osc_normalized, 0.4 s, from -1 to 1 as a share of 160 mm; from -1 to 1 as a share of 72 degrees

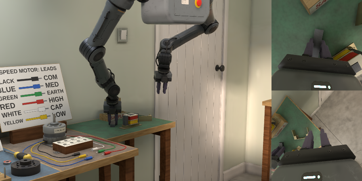R 339 -314 168, 28 -19 -94, -57 -82 0, 26. L 432 -14 18, 24 -25 -94, -72 -69 0, 26. Base. Camera -1145 1439 507, 69 -71 -14, -72 -69 0

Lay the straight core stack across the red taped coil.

[0.000, 0.000, 0.000, 0.000, 0.000, 0.000, 0.45, -0.004, -0.007, 0.151, 0.000, 0.001, -0.004, 1.00, 0.000, 0.000, 0.000]
